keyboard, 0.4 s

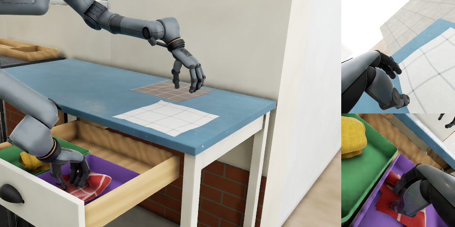R -262 524 916, 4 100 8, 59 -9 80, 16, tips 17 31 123, 25 63 124, 6 63 124, -14 63 121. L 65 325 1273, -1 100 0, -81 -1 59, 50, tips 17 -14 124, 27 -80 124, 6 -80 125, -16 -80 121. Base. Camera 1213, 1 32 95, 100 -4 0

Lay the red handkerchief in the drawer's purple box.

R> d1 f2 w1
